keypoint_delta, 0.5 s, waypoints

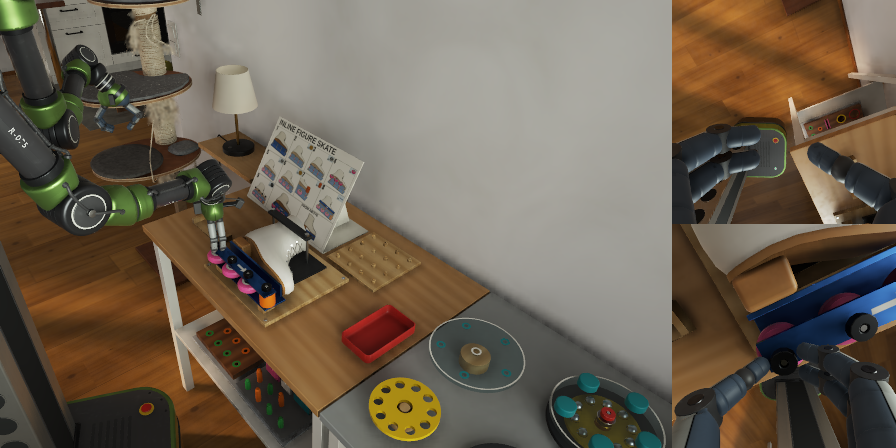R -304 854 1155, 2 100 -7, 37 -7 -93, 26, tips 0 -22 146, 12 20 146, -12 21 147. L -670 710 1554, 0 100 0, 98 0 22, 38, tips 0 28 129, 12 -27 131, -12 -27 130. Base. Camera 960, 2 56 83, 100 -3 0

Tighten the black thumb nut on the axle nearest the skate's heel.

R495499492476499469542500562t500499500i500501500m500500500 L500500500500500500500500500t500499500i500500500m500500500 B500500500
